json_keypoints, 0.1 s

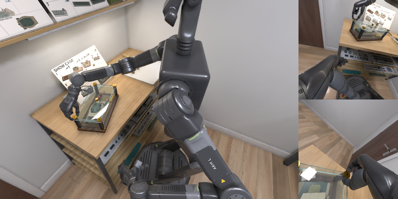R 548 74 128, 3 3 -100, 31 95 4, 10, tips 16 29 125, 15 64 125, 6 45 69, -10 42 62, -21 41 56. L 154 259 54, -21 -73 -66, -97 9 21, 96, tips 15 12 123, 21 -106 124, 4 -106 125, -13 -107 122, -28 -104 102. Base. Camera 43 551 804, 10 -71 -70, -99 -15 1
{"right": {"points": [544.4, 69.7, 247.9, 543.4, 59.3, 127.4, 552.9, 88.2, 128.7], "thumb": [16.1, 28.9, 124.8], "index": [15.2, 64.2, 125.4], "middle": [6.4, 44.5, 69.5], "ring": [-10.3, 41.8, 61.7], "little": [-21.4, 40.9, 56.3]}, "left": {"points": [179.1, 346.5, 132.6, 97.4, 264.7, 66.2, 210.3, 254.2, 41.6], "thumb": [15.1, 12.0, 123.1], "index": [21.1, -105.7, 124.2], "middle": [4.0, -106.2, 125.3], "ring": [-12.5, -106.9, 121.5], "little": [-28.1, -104.4, 102.2]}, "base": [0.0, 0.0, 0.000]}

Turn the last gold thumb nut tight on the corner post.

{"right": {"points": [544.1, 69.7, 248.2, 542.1, 56.6, 127.5, 553.5, 91.1, 129.1], "thumb": [16.9, 24.7, 124.8], "index": [14.8, 69.3, 125.4], "ring": [-10.3, 41.8, 61.6], "little": [-21.7, 41.0, 55.6]}, "left": {"points": [179.0, 346.4, 132.6, 97.4, 264.7, 66.1, 210.3, 254.1, 41.7]}, "base": [0.0, 0.1, 0.000]}
